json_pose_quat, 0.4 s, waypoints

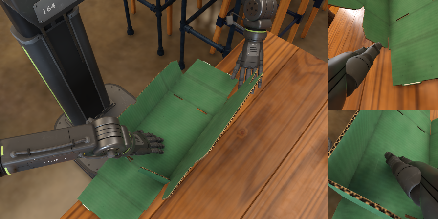R 428 -135 794, -5 -28 -96, 18 94 -28, 26, tips 46 87 62, 23 120 82, 4 132 81, -15 121 82, -33 103 71. L 495 294 807, -4 6 -100, -56 83 7, 25, tips 47 -87 63, 22 -120 81, 4 -129 86, -15 -122 82, -34 -105 70. Base. Camera 702 -281 1532, -36 37 -86, 74 67 -2
{"right": {"position": [0.428, -0.135, 0.794], "rotation": [0.009, -0.095, -0.985, 0.143], "gripper": 0.026, "thumb": [0.046, 0.087, 0.062], "index": [0.023, 0.120, 0.082], "middle": [0.004, 0.132, 0.081], "ring": [-0.015, 0.121, 0.082], "little": [-0.033, 0.103, 0.071]}, "left": {"position": [0.495, 0.294, 0.807], "rotation": [0.009, 0.292, -0.956, -0.032], "gripper": 0.025, "thumb": [0.047, -0.087, 0.063], "index": [0.022, -0.120, 0.081], "middle": [0.004, -0.129, 0.086], "ring": [-0.015, -0.122, 0.082], "little": [-0.034, -0.105, 0.070]}, "base": [0.000, 0.000, 0.000]}

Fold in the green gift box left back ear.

{"right": {"position": [0.427, -0.138, 0.789], "rotation": [0.016, -0.095, -0.982, 0.164], "gripper": 0.011, "index": [0.022, 0.121, 0.082], "middle": [0.002, 0.111, 0.101], "ring": [-0.014, 0.121, 0.082]}, "left": {"position": [0.486, 0.251, 0.792], "rotation": [0.009, 0.291, -0.956, -0.034], "gripper": 0.024, "thumb": [0.047, -0.087, 0.062], "middle": [0.004, -0.128, 0.085], "ring": [-0.015, -0.121, 0.083]}}
